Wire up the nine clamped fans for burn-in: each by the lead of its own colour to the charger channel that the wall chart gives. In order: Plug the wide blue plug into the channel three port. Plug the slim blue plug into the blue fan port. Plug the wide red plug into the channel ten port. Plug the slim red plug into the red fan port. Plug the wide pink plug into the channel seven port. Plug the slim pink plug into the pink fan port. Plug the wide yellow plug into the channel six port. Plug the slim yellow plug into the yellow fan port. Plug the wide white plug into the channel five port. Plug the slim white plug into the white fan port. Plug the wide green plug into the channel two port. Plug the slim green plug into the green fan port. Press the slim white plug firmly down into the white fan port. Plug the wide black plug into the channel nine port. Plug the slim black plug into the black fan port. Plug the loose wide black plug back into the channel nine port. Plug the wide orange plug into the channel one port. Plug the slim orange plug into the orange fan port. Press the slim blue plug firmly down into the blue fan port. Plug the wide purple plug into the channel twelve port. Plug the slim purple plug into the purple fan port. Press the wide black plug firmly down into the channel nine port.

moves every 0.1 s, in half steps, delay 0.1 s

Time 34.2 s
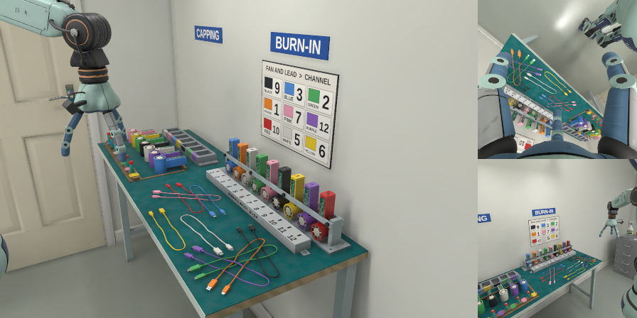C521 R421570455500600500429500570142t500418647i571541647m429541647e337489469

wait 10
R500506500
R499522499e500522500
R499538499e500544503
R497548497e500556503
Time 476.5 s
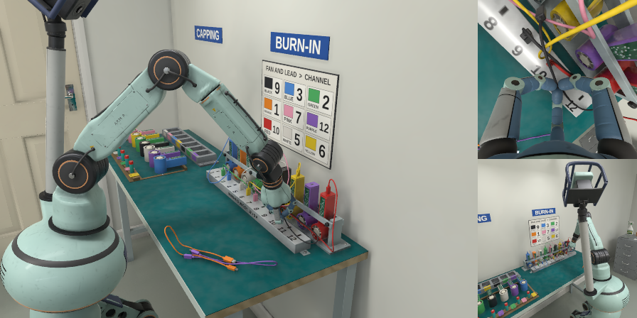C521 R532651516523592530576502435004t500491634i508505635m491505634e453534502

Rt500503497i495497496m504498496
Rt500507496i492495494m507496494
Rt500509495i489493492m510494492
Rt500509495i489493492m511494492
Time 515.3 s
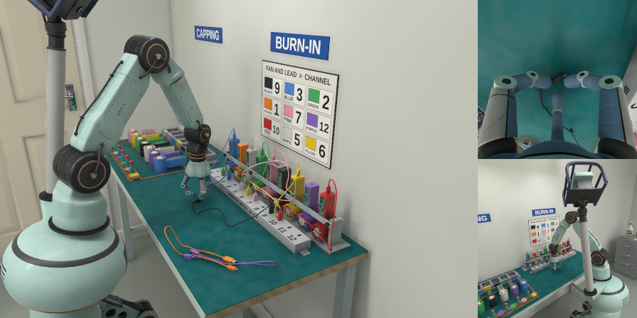C521 R459663573498600497599502485024t500481633i517510633m483510633e431528537

R500520500
R500514500
R500508500
hold
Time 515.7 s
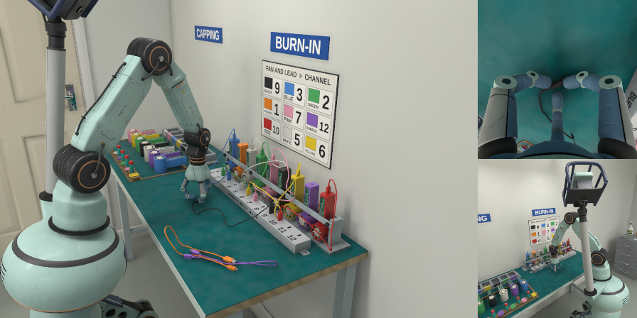C521 R459666573498600497599502486023t500481633i516509631m483510633e432529538

R499506499
hold
Ri502501503
hold
Rt500505500i498499503m504497500
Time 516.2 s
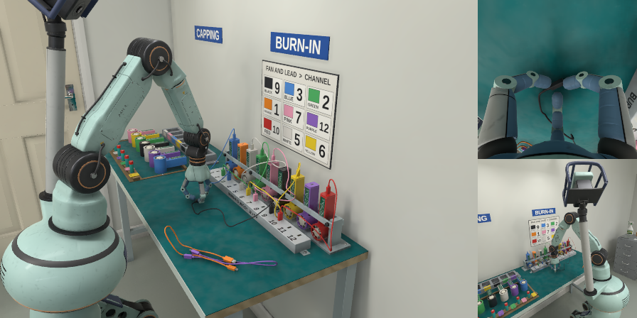C521 R459666573498600498599501486023t500481633i516509631m483510633e432530539

Ri498499502
Rt500505500i498499502m504497500
Rt500504500i497498502m505498500
Rt500504500i502501502m505498500
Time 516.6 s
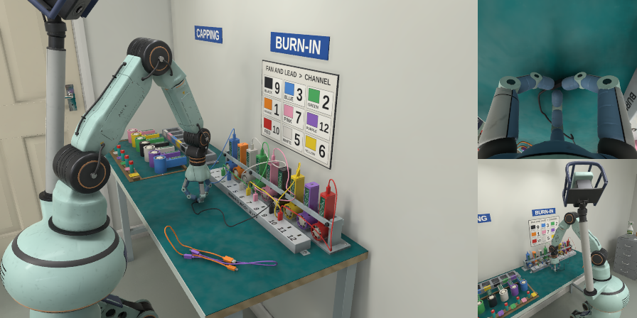C521 R459666574498600498599501486014t500486633i514508631m487507633e432530538

Rt500500499i500500501m502499499
Rt500501498i497498499m503498497
Rt500503496i495497498m504497495
Rt500503497
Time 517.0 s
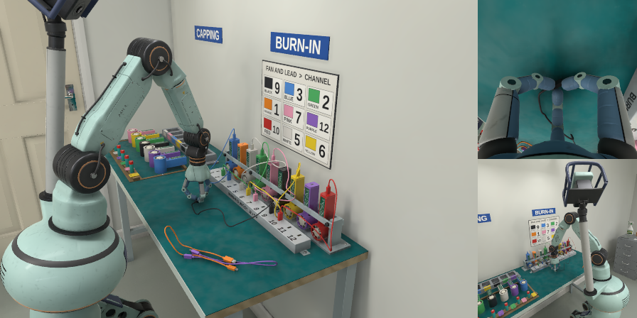C521 R459666574498600498599501486011t500487632i514508630m490506632e432530539

Rt500504498m504497497
Ri495497499
hold
Rm504496497
hold
R497502497
R497496497
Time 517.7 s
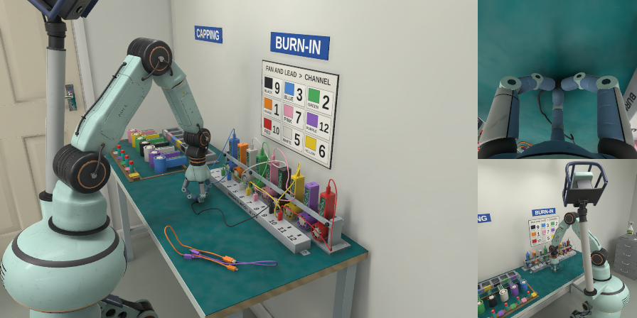C521 R459666574498600498599501486011t500487632i513508630m490507632e432530539

R499488499
R500476500
R500466500
R500466500
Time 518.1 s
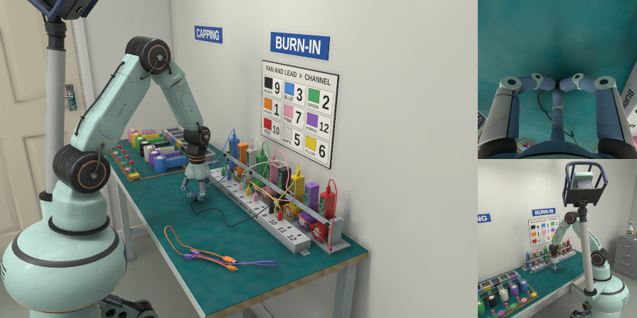C521 R458663573498600497599502486009t500487632i511507631m490507632e431528537

R500470500
R500482500t500505497m503495497
hold
hold
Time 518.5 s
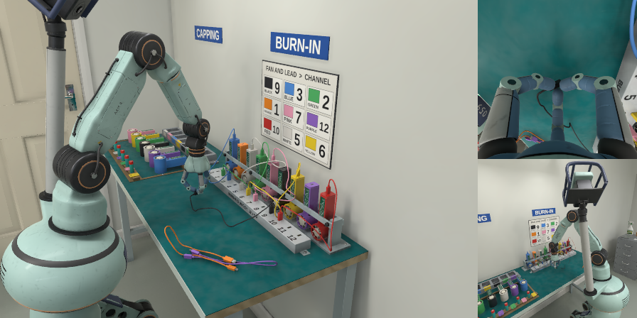C521 R458657573498600498599502486009t500487633i511507631m490507632e428525534

hold
hold
hold
hold
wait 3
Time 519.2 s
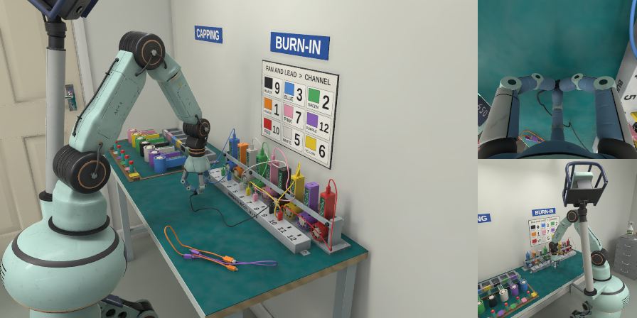C521 R458657573498600497599502486009t500487633i510506630m490506632e428525534

R491486505500494500500t500505496i497498498m504494497
R483474511500486497500t500506496i497497497m504493496
R477468513500470494500
R474468516499456493500
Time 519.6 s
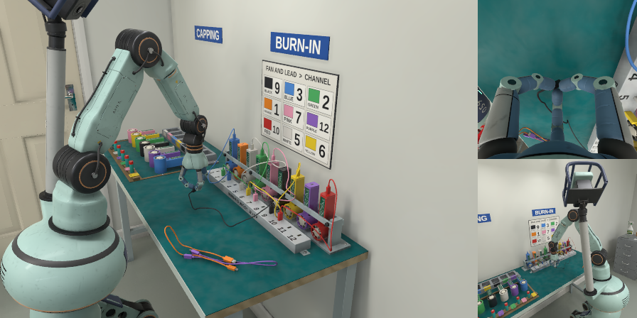C521 R456654575500600497600500493008t500487633i510506630m489506632e426523533

R474470516498446491500i498498498m505493495
R474472516496440490500
R477472516495438488500
R477474516492436488500
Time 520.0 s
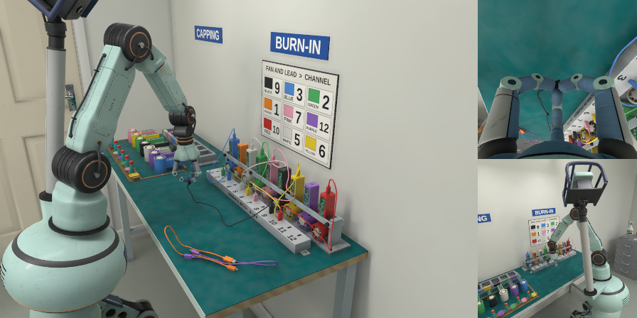C521 R451647578508600497593493535008t500487633i510505629m489506633e419519531

R478478517491438490500t500506495i498499499
R478480517491438490500
R480480516488440490500
R478480517488438490500
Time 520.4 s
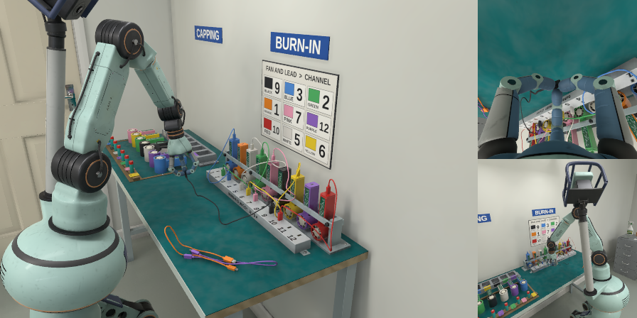C521 R446642582519598496567490574008t500487632i510505629m489506633e414517529

R477482519485440489500t500507495i499499500
R478482517483442491500
R477482519482440489500
R475482520481440491500
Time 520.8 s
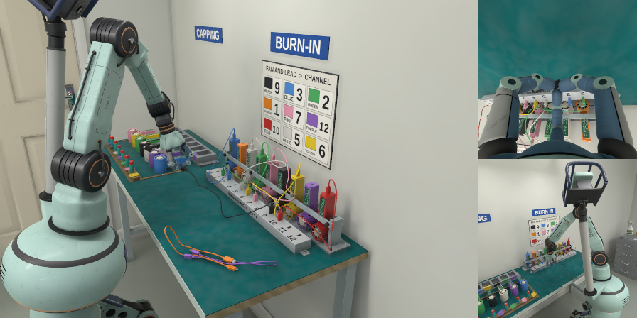C521 R442638586528596495526497596008t500487632i510505630m489506633e411516529

R473482524479440489500
R472482526479444489500i499500499m506492494
R472482526479450492500
R473484524482460492500
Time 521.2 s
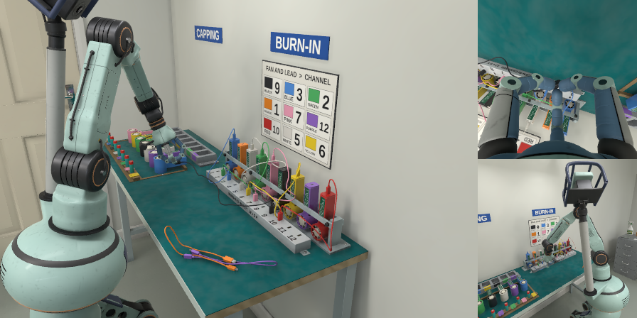C521 R436633591538592495483512598008t500488632i510506630m489506633e407516531

R476486524487472495500t500505496i501500501m505494495
R476488522493486498500t500504497i502501502m504495496
R487492512497494500500
Rt500502499i502501501m503497497
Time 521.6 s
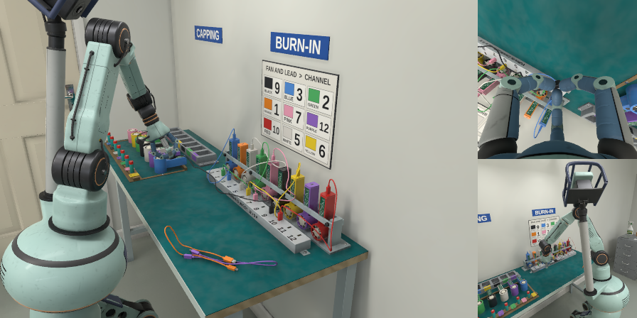C521 R431630596542591494466521592009t500488632i511506631m488506633e405516534

Rm504497497
R500500500
Ri499499499m505497496
Ri499500499
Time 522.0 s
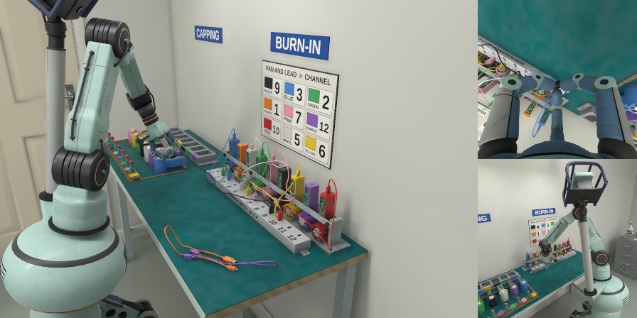C521 R431630596542591495466521592010t500488632i512507631m488506633e405516534

hold
hold
hold
Rm504497497
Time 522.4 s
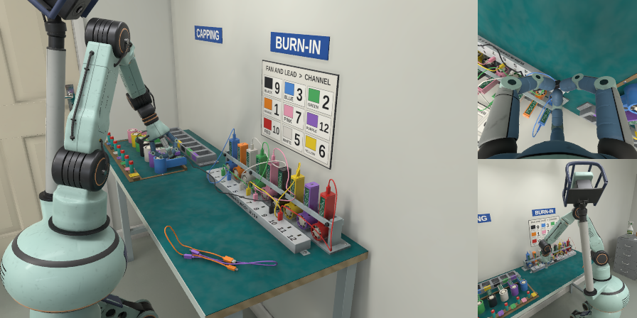C521 R431630596542591495466521592009t500488632i511507630m489506632e405516534

hold
Ri500499500
hold
Ri501500501m503496497
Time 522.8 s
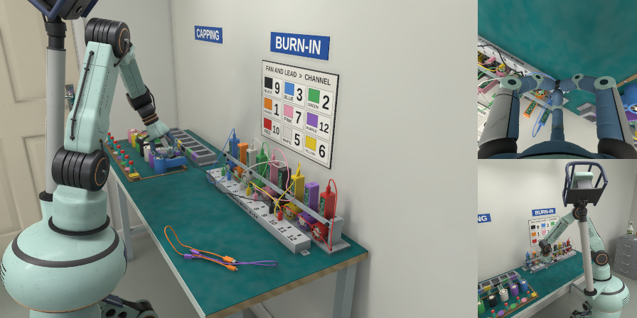C521 R431630596542591495466521592009t500488632i511506630m490507632e405516534

hold
hold
hold
Rm503497497
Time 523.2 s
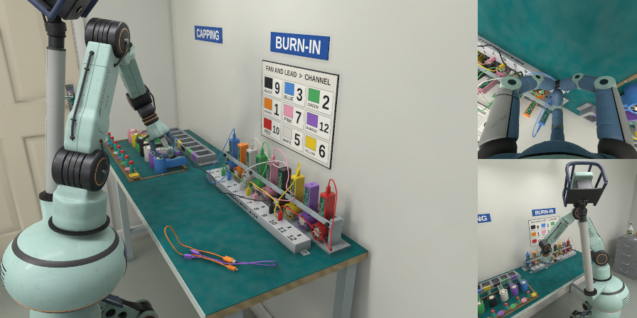C521 R431630596542591495466521592009t500488632i511506631m489506632e405516534

hold
hold
hold
hold
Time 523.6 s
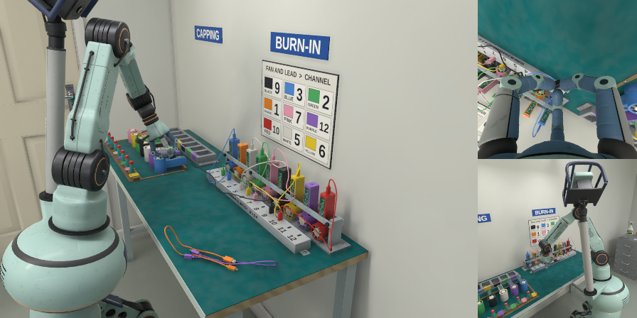C521 R431630596542591495466521592010t500488632i511506631m489507632e405516534

hold
R488498508
R477494516
R472494517
R475496515
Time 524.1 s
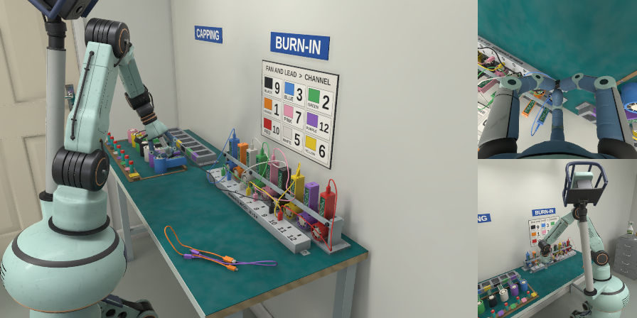C521 R429630597542591495466521592010t500488632i511506631m489507632e404517535

R481496512
R485496511
R490498507
hold
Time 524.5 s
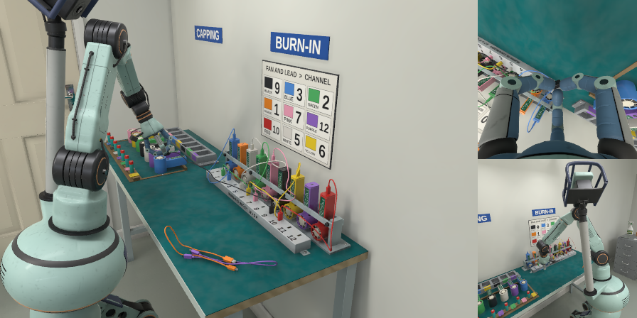C521 R424629600542591494466521592010t500488632i511506631m489507632e402517537

hold
hold
R494524503
R488548508500500497500
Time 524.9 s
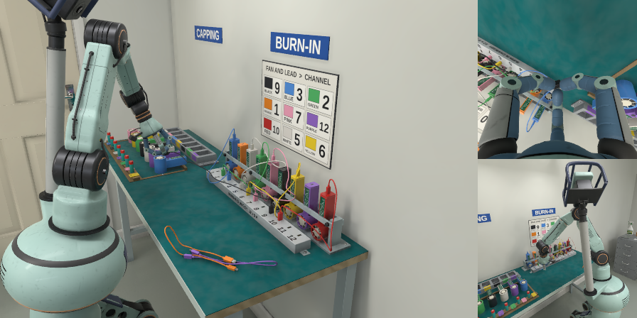C521 R423629601542591495466521592010t500488632i511506631m489507632e402517537

R485562511499500493500
R486566508499500490500
R487568507499500490500
R490564504500500492500i499500499
